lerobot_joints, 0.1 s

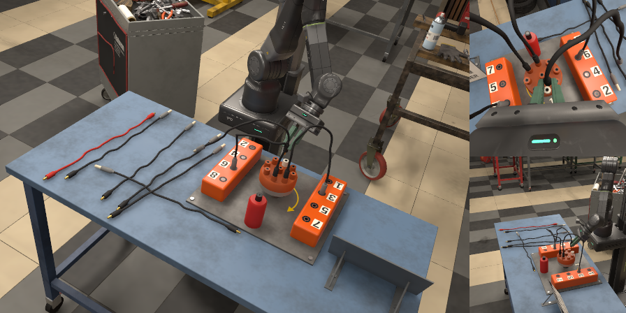R joints -57 26 118 -64 42 125, 418 252 186, 61 -17 -77, -28 -96 0, 14. Torso joints 500. Base. Camera 1569 529 1028, -73 -29 -62, -46 88 14
{"j1.pos": -57.0, "j2.pos": 26.4, "j3.pos": 118.1, "j4.pos": -63.9, "j5.pos": 42.4, "j6.pos": 125.3, "grip.pos": 13, "t1.pos": 499.6, "forward.pos": 0.0, "left.pos": 0.0, "turn_left.pos": 0.0}

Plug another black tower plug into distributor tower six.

{"j1.pos": -50.2, "j2.pos": 29.3, "j3.pos": 116.5, "j4.pos": -69.2, "j5.pos": 38.5, "j6.pos": 124.3, "grip.pos": 0, "t1.pos": 499.6, "forward.pos": 0.0, "left.pos": -0.1, "turn_left.pos": 0.0}
